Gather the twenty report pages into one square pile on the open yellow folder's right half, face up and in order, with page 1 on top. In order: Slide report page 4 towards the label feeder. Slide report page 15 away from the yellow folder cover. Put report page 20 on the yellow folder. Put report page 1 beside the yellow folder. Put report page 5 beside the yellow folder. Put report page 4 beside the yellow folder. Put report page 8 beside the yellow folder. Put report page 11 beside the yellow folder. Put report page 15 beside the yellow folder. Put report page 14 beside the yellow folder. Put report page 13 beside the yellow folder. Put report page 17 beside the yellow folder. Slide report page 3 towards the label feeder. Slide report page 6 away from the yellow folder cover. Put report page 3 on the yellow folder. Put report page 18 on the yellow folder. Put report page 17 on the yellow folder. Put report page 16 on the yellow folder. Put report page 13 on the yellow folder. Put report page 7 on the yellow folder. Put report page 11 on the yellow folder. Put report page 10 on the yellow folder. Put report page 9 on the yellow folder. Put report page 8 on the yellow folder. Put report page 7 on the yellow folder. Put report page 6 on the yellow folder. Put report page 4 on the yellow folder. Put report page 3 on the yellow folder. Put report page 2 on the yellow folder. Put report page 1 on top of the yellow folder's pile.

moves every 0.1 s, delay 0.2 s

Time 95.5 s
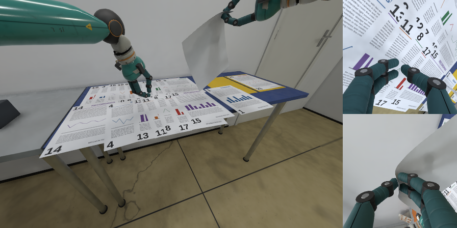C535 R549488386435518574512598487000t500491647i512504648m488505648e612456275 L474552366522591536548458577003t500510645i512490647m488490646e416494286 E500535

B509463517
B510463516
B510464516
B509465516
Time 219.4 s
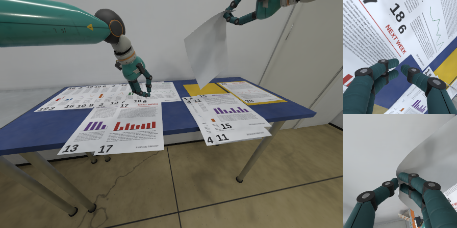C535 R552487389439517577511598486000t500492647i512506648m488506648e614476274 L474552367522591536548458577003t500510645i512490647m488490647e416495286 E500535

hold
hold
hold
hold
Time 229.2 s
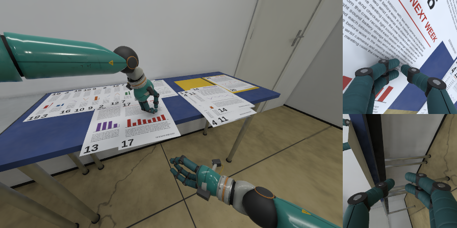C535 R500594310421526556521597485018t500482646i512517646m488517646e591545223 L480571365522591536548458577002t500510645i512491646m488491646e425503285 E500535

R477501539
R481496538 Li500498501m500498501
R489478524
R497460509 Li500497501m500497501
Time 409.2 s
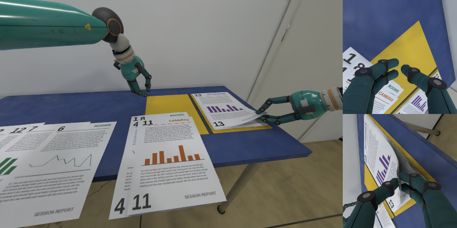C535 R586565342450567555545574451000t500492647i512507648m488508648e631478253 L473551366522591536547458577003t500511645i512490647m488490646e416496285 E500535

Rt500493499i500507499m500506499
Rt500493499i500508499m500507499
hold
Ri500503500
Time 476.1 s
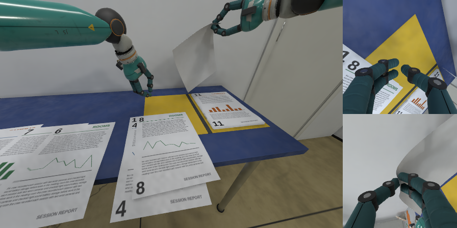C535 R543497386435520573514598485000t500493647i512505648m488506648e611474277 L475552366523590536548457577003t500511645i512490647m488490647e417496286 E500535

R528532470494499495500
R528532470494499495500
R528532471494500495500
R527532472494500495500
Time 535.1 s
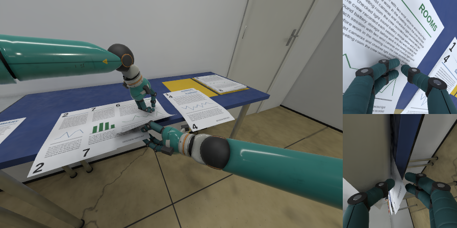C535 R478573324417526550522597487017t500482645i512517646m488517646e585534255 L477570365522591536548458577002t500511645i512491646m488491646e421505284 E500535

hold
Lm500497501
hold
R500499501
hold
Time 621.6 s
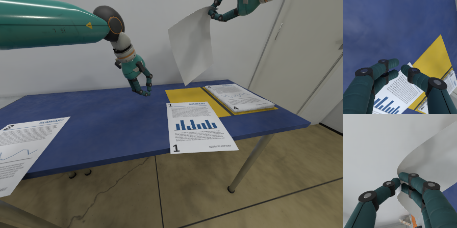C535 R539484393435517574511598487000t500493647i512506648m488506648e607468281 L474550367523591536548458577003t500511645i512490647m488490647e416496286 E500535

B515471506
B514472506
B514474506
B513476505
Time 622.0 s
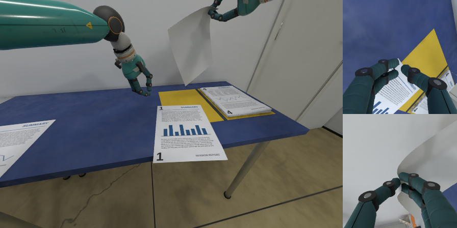C535 R539484393435517574511598487000t500493647i512506648m488506648e606468281 L474551366523591536548458577003t500511645i512490647m488490647e416496286 E500535

B512477505
B511479505
B510481504
B509483503
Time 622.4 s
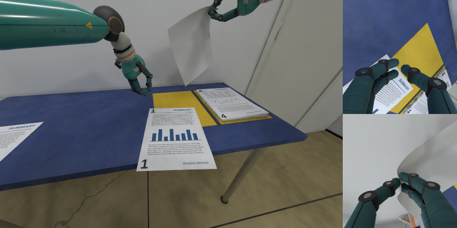C535 R539484393435517574511598487000t500493647i512506648m488506648e607468281 L474551366523591536548458577003t500511645i512490647m488490647e416496286 E500535

B509484503
B507486503
B506488503
B505490502
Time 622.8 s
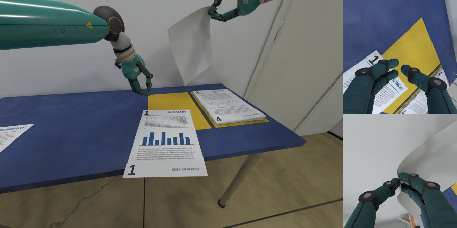C535 R539484393435517574511598487000t500493647i512506648m488506648e606468281 L474550366522591536548458577003t500511645i512490647m488490647e416496286 E500535

B504492502
B503494501
B502496501
hold
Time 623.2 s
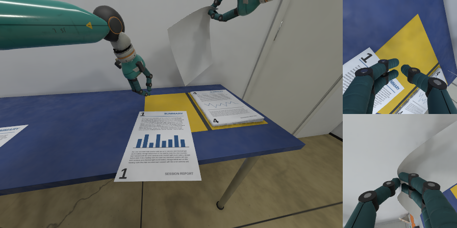C535 R539484393435517574511598487000t500493647i512506648m488506648e606468281 L474551366522591536548458577003t500511645i512490647m488490647e416496286 E500535

hold
hold
hold
hold
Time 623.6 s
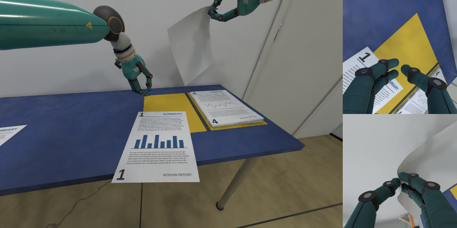C535 R539484393435517574511598487000t500493647i512506648m488506648e606468281 L474551366522591536548458577003t500511645i512490647m488490647e416496286 E500535

hold
hold
R505518494499500499500
R512536488498499498500
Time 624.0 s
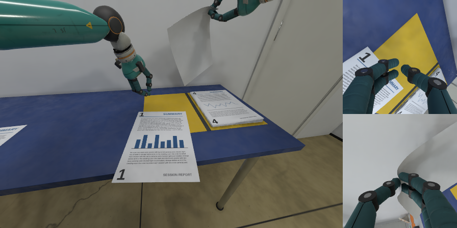C535 R539484393435517574511598487000t500493647i512506648m488506648e606468281 L474551366523591536548458577003t500511645i512490647m488490647e416496286 E500535

R519540482497499497500
R523533477496500496500
R525530473495500495500
R526530471494499495500
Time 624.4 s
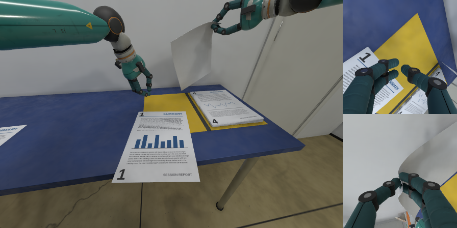C535 R544496388435521573514598484000t500493647i512506648m488506648e611474277 L474551366523591536548458577003t500511645i512490647m488490647e416496286 E500535

R527531472494499495500
R527531473495500495500
R526531472494500495500
R526531472494500495500
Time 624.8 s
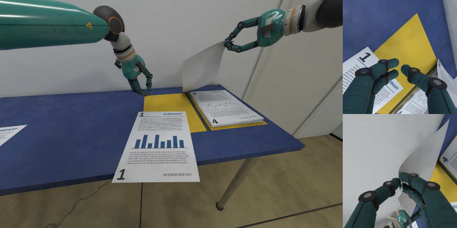C535 R555510376437532571522595476000t500493647i512506648m488506648e621473267 L474550366523591536548458577003t500511645i512490647m488490647e416496286 E500535

R525533474494500495500
R524534476494499495500
R523536477494499495500
R521538479494500495500
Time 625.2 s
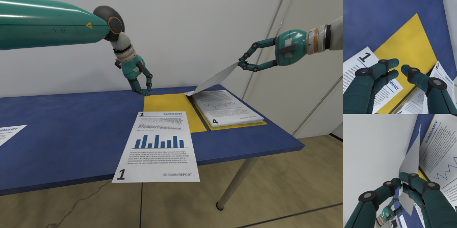C535 R567524364440543568528590468000t500493647i512506648m488506648e628474258 L474550367523591536548458577003t500511645i512490647m488490647e416496286 E500535

R519540481493500494500
R518541482493500494500
R516539485493500494500
R514538487493500494500
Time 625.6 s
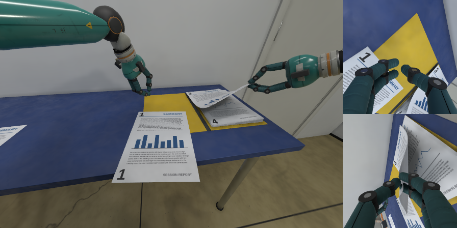C535 R577541354444554563536584460000t500493647i512506648m488506648e631476253 L474551366523591536548458577003t500511645i512490647m488490647e416496286 E500535

R511533490494500494500e496503506
R509528492495500495500e496502507
R506516496
R502506498499500499500
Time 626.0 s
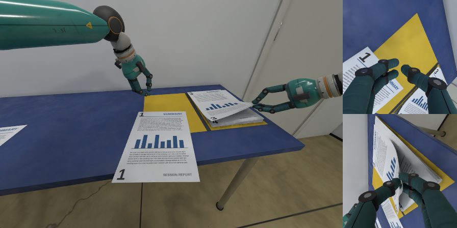C535 R583558348449564557543576452000t500493647i512506648m488506648e630479254 L474551366522591536548458577003t500511645i512490647m488490647e416496286 E500535

hold
hold
R501502498
R502503496t500507497
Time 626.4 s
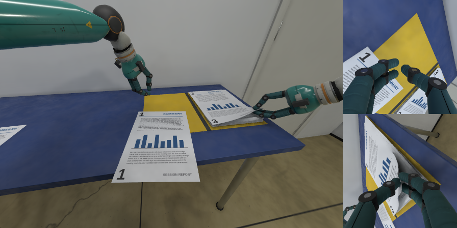C535 R585562347451567556545574450000t500493647i512506648m488506648e630480255 L474550367522591536548458577003t500511645i512490647m488490647e416496286 E500535

Rt500503497i500498498m500497498
R501500499t500496498i500504498m500503498
Rt500492498i500508498m500508498
Rt500492499i500509499m500509499
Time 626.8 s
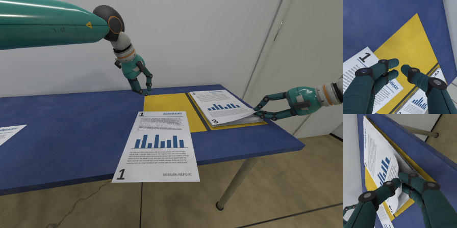C535 R585563346451567556545574450000t500493647i512506648m488506648e630480254 L474550367523591536548458577003t500511645i512490647m488490647e416496286 E500535

hold
Rm500503500
Ri500501500
R502500498
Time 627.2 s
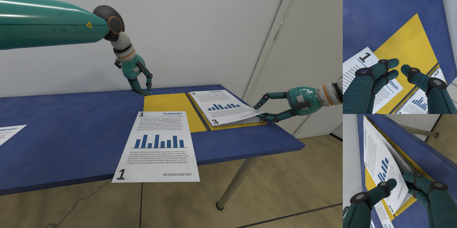C535 R585563346451567556545574450012t500485645i512514646m488514646e630480254 L474550367523591536548458577003t500511645i512490647m488490647e416496286 E500535

R512498486
R522496474501500501500t500498500i500502500m500502500
R525489471503499503500
R524482473505498505500
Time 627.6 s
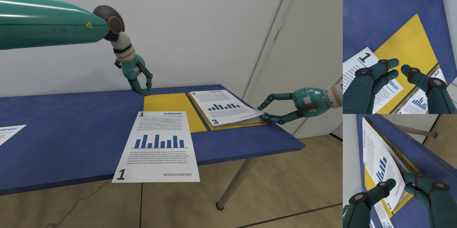C535 R589562341451567556545574450014t500484645i512515646m488515646e632479251 L474550366523591536548458577003t500511645i512490647m488490647e416496286 E500535

R522476476507498506500
R519474479507498506500
R512483487505498504500
R503494496
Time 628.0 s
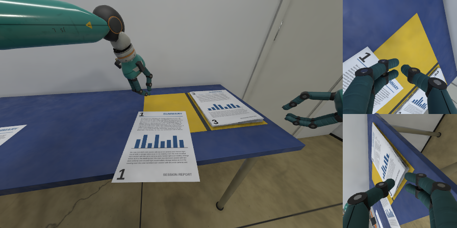C535 R599554330445558560540581458017t500482645i512517646m488517646e638478235 L474550367523591536548458577003t500511645i512490647m488490647e416496286 E500535

hold
R500500501
hold
B499501500
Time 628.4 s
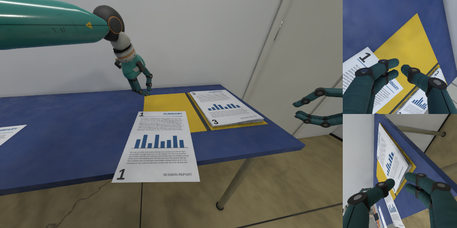C535 R601550328443555561538584461018t500482645i512517646m488517646e640477230 L474550366523591536548458577003t500511645i512490647m488490647e416496286 E500535

B498504499
B496507498
B494509498
B492512497
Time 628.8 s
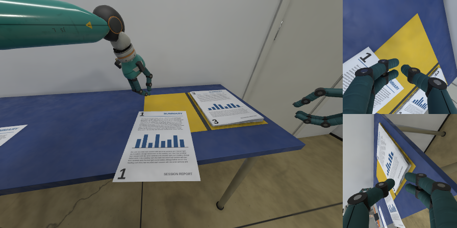C535 R601551328442555561538584461018t500482645i512517646m488517646e640477230 L474550366522591536548458577003t500511645i512490647m488491647e416496286 E500535

B491515496
B490517495
B488519495
B487522495
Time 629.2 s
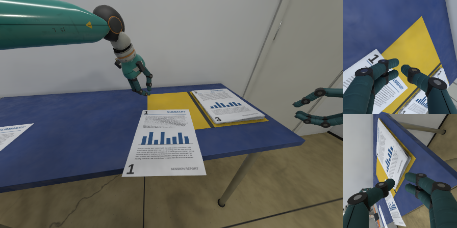C535 R601551328442555561538584461018t500482645i512517646m488517646e641477231 L474550367522591536548458577003t500511645i512490647m488491647e417496286 E500535

B485524494
B484526493
B483529493
B482530493
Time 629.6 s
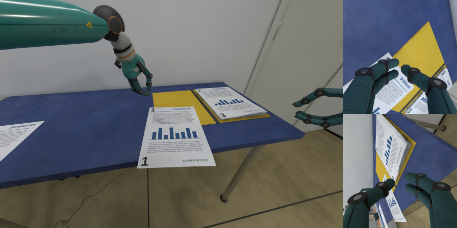C535 R601551328443555561538584461018t500482645i512517646m488517646e641477231 L474550366522591536548458577003t500511645i512490647m488490647e417496286 E500535

B481531492
B480533491
R500500500 B479535491
B478536491
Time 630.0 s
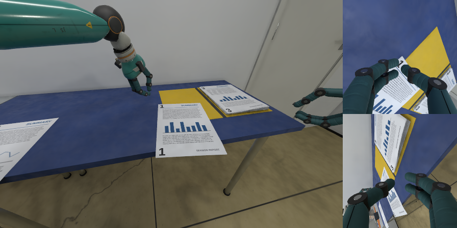C535 R601551328443555561538584461018t500482645i512517646m488517646e642477231 L474550366522591536548458577003t500511645i512490647m488491647e418496287 E500535

B477537491
B477538490
B477538490
B477539490
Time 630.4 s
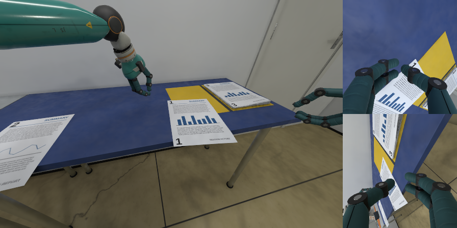C535 R601551328443555561538584461018t500482645i512517646m488517646e642477232 L474550366522591536548458577003t500511645i512490647m488490647e418496287 E500535

B476539490
B476539490
B476539490
B476539490
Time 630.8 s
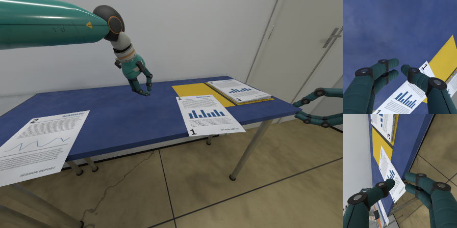C535 R601551328443555561538584461018t500482645i512517646m488517646e642477232 L474550366522591536548458577003t500511645i512490647m488490647e418496287 E500535

B477539490
B477538491
B478537491
B478536491
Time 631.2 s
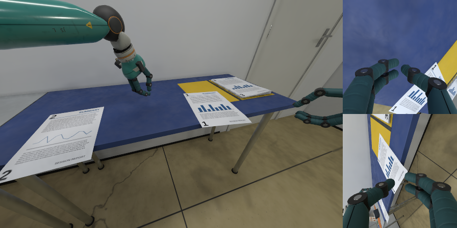C535 R601550328443555561538584461018t500482645i512517646m488517646e642477232 L474550367522591536548458577003t500511645i512490647m488490647e418496287 E500535

B479534491
B480533491
B481532492
B482530493
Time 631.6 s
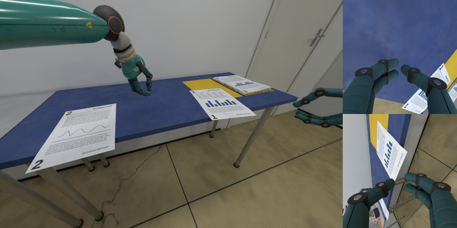C535 R601550328443555561538584461018t500482645i512517646m488517646e642477231 L474550367523591536548458577003t500511645i512490647m488490647e418496287 E500535

B483528493
B484526493
B485524494
B487521495
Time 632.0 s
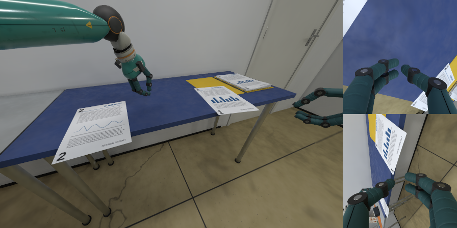C535 R601550328443555561538584461018t500482645i512517646m488517646e641477231 L474550367523591536548458577003t500511645i512490647m488490647e417496287 E500535

B488519495
B490517495
B491515496
B493512497
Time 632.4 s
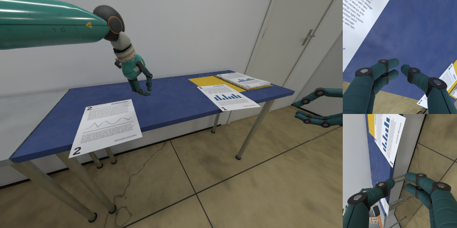C535 R601550328443555561538584461018t500482645i512517646m488517646e641477231 L474550367523591536548458577003t500511645i512490647m488490647e417496286 E500535

B495509498
B496506499
hold
hold
